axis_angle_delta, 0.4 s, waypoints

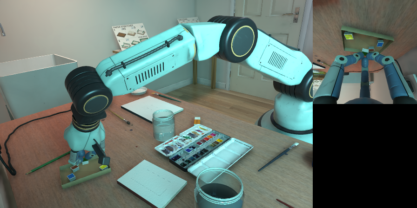R 636 -291 57, 1 -50 -86, 88 -41 25, 4, tips 0 -12 146, 9 8 146, -6 3 144. Base. Camera 784 232 409, -57 -72 -39, -76 65 -7

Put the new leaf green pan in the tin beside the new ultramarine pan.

position: -0.8 0.5 0.8; rotation: 0.62 -0.70 0.35 2.9; gripper: 0.0; thumb: 0.0 0.3 -0.1; index: -0.3 -0.4 -0.2; middle: 0.1 -0.1 0.0
base: 0.0 0.0 0.0
